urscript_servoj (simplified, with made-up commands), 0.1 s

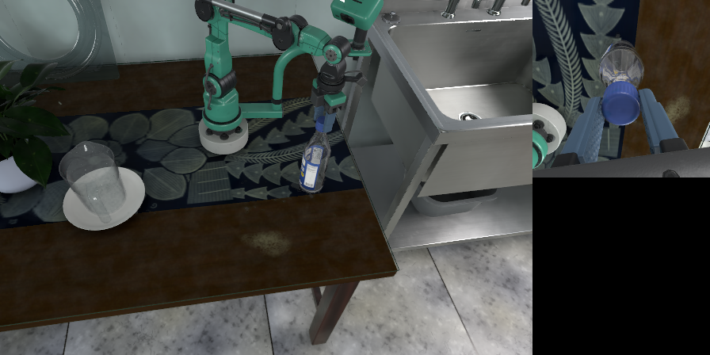R joints -52 1 88 0 90 120, 187 240 234, -1 0 -100, 93 38 0, 30. Camera 800 69 800, -62 5 -78, 4 100 3
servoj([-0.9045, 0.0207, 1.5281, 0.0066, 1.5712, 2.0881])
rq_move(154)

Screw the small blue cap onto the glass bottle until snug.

servoj([-0.9069, 0.0218, 1.6080, 0.0021, 1.5699, 2.0968])
rq_move(186)
